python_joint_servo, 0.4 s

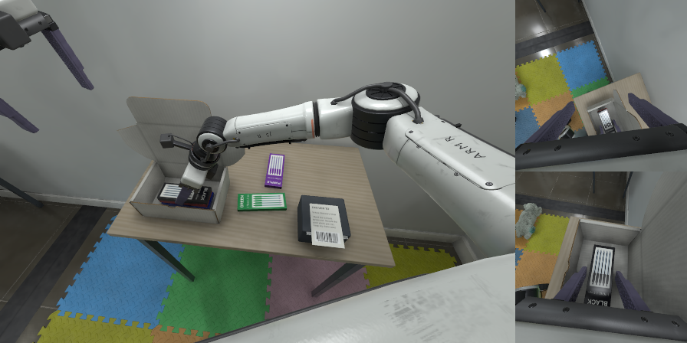R joints 83 9 -104 77 -94 44 -1, 524 111 58, 18 47 -86, 94 -35 1, 68. L joints 115 36 -100 68 -83 95 -92, 596 285 331, 19 8 -98, 83 -55 12, 128. Torso joints 363. Base. Head -14 50. Camera 144 -18 547, 62 -16 -77, -24 -97 0
right.servo_j([1.447, 0.163, -1.807, 1.344, -1.636, 0.766, -0.011])
right.gripper.move(0.068)
left.servo_j([2.010, 0.622, -1.747, 1.192, -1.444, 1.657, -1.600])
left.gripper.move(0.128)
torso.move(0.363)
base.move(0.000, 0.000, 0.000)
head.move(-0.245, 0.874)

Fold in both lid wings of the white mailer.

right.servo_j([1.655, 0.116, -1.808, 1.428, -1.640, 1.000, 0.174])
right.gripper.move(0.039)
left.servo_j([1.917, 0.498, -1.771, 1.124, -1.495, 1.555, -1.385])
left.gripper.move(0.089)
head.move(-0.244, 0.874)
